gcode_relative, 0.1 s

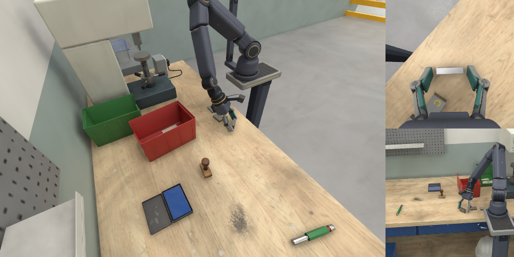R 323 200 19, -34 34 -88, 72 70 0, 72. Camera 710 666 596, -26 -65 -71, -90 44 -7

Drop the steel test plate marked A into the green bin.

G91 G1 X-1.0 Y0.7 Z-0.5 A-2.6 B-2.4 C0.5 S71.6
